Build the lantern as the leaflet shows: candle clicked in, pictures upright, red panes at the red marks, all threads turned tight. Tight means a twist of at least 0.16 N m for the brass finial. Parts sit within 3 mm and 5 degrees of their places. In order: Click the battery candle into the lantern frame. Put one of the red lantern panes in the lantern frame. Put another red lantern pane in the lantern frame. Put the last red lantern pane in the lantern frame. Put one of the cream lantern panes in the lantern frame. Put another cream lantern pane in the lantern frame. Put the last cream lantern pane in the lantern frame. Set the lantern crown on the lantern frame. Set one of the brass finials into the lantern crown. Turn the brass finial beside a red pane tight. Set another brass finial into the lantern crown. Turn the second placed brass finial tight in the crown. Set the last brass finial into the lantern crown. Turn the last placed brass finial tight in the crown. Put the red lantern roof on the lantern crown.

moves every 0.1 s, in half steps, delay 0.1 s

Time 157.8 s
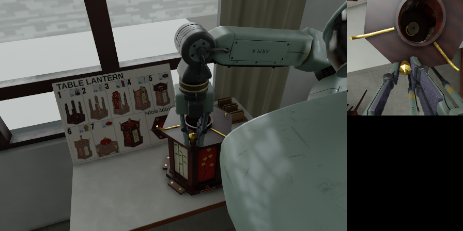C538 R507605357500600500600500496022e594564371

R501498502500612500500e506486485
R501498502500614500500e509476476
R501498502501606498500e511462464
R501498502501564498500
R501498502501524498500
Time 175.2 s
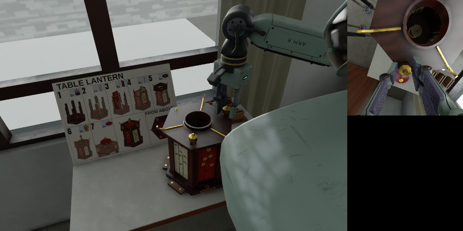C538 R534604385500600499431500572031e615566353

R499502502500396500500e498536529
R500500500500392500500e499516512
R501500498500394500500e498508506
R500500500500392500500e499502502
R500500500500394500500e498496499
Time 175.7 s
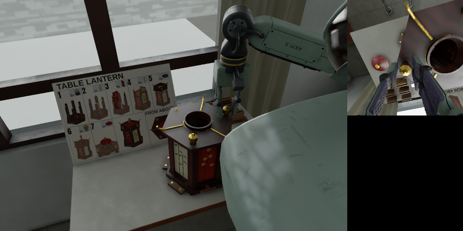C538 R534604385500600500401500487031e615574359

R500500500501416498500e498496499
R500500500500458500500
hold
R500500500500500500500
R500500500501500498469
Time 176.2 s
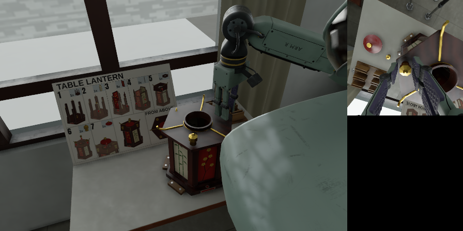C538 R534604385500600500424500435031e615575360

hold
hold
hold
hold
hold
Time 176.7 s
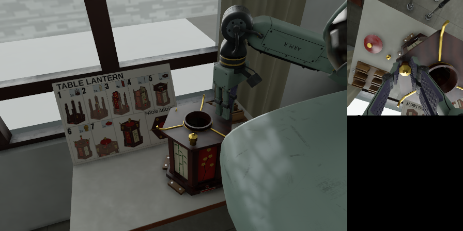C538 R534604385500600500424501435022e614574360

hold
hold
R500500500499546502500
R500500500499594502500e505444454
R500500500500612500500e502448457
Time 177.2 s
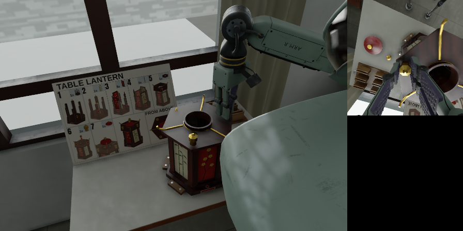C538 R534604385500600500416500445022e615572358

R500500500500614500500e499470475
R500500500500612500500e500494494
R500500500500614500500e501498498
R500500500500612500500e502502501
R500500500500614500500e501504504
